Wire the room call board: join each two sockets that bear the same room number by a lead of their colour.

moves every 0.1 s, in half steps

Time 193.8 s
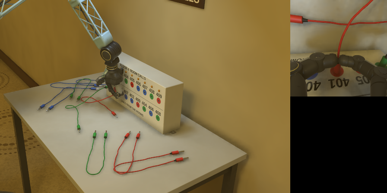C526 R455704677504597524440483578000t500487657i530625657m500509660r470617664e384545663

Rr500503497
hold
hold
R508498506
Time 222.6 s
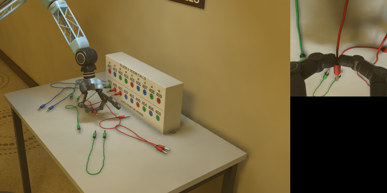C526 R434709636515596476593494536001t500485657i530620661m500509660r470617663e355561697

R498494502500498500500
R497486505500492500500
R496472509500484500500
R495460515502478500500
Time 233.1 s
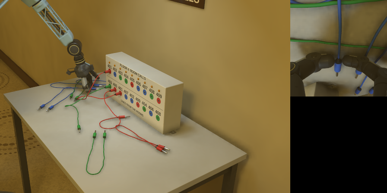C526 R413721730528596504505494600012t500481656i530625657m500516660r470625657e325564709

Rt500502502m500496501
Rm500496501
Rt500502502m500496501
Rt500502501m500495500
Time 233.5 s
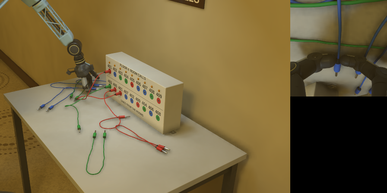C526 R413720730528596504505494600006t500483656i530625657m500512660r470625657e325564709

Rt500500501i500499501m500497499
Rt500504499i500496503m500492496r500496503
Rt500507497i500492507m500488493r500492506
Rt500508497i500492506m500487493r500492507
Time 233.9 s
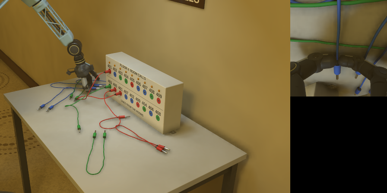C526 R413721730528596505505494600001t500484656i530622659m500508658r470619661e325564709

R498504502i500492506r500492506
R500498502i500492506r500492506
R500486500i500492506m500488494r500491506
R500474498t500508497i500492506r500497502
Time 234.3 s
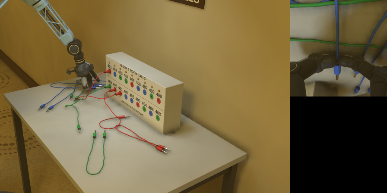C526 R413720731528596505505493600000t500485656i530618663m500508659r470607671e325563708

R500460498i500492506
R500452498t500506498i500492505m500491495r500503498
R500454500t500504499i500492505m500494497
R502464500i500492505e485484495
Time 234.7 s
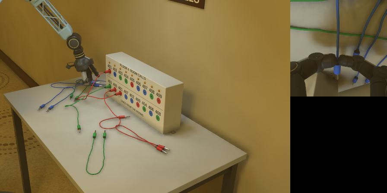C526 R413710730528596505505493600001t500485657i530606670m500509660r470604673e321558707

R500480500i500492505e491492498
Ri500492504e496496499
hold
hold
Ri500509495
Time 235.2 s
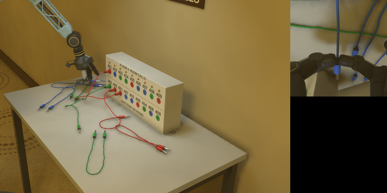C526 R413709730528596505505494600001t500485657i530597675m500509660r470604673e320556707

Ri500509495
Ri500509495
Ri500509495
Ri500509494
